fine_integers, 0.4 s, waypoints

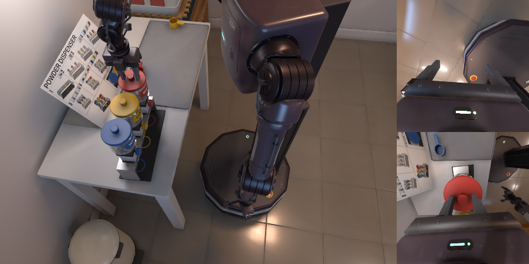R 452 -128 1053, -1 -1 -100, -94 34 0, 42. L 116 274 472, 0 0 -100, 0 -100 0, 110. Base. Camera 329 588 1807, -7 -50 -87, -97 23 -6
45159,-12780,105329,17979,-25653,4,4233,11603,27388,47178,31413,-2,-36,11000,0,0,0

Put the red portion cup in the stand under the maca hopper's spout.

44902,-15397,108243,20132,-23586,487,4233,11601,27392,47185,31416,-2,-30,11000,4,5,5
